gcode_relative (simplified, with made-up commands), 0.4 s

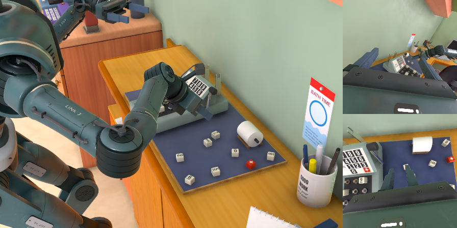R 514 -194 859, 64 15 -76, 24 -97 1, 30. L 426 172 1039, 68 -73 -7, -73 -68 7, 110. Base. Camera 127 -1144 1524, 25 80 -55, 95 -32 -4

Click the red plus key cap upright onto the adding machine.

T1 G91 G1 X32.1 Y-82.6 Z-16.4 A0.1 B0.1 C2.5 S30.0
